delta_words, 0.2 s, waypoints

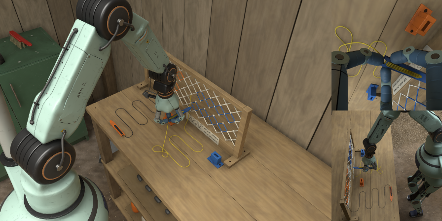R 4 836 851, 9 99 7, 82 -11 55, 15, tips 0 -14 131, 15 7 132, -14 7 132. Base. Camera 1742, -1 68 74, 100 1 0

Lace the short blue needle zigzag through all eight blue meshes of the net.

R right 11 down 1 away 4 ccw 1 close 14t500502499i494498497m506498497 B500500500
